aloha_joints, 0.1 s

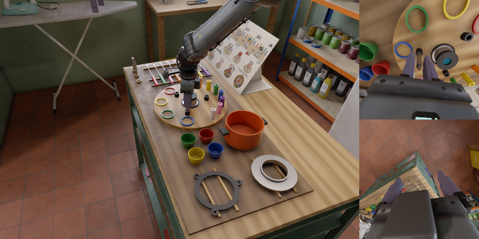R joints 25 -6 -14 79 1 -105 15, 554 -106 318, 0 0 -100, 0 -100 0, 94. L joints -42 51 -20 105 -24 -42 -119, 95 362 91, 0 0 -100, -14 -99 0, 24. Torso joints 771. Base. Camera 95 1215 735, 3 -76 -65, -100 -4 0
[-0.742, 0.899, -0.349, 1.838, -0.427, -0.728, -2.079, 0.26, 0.439, -0.113, -0.246, 1.382, 0.017, -1.834, 0.254, 1.00, 0.771, 0.000, 0.000, 0.000]

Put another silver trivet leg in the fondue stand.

[-0.790, 0.924, -0.299, 1.902, -0.459, -0.746, -2.043, 0.26, 0.439, -0.114, -0.246, 1.381, 0.017, -1.833, 0.254, 1.00, 0.771, 0.000, 0.000, 0.000]
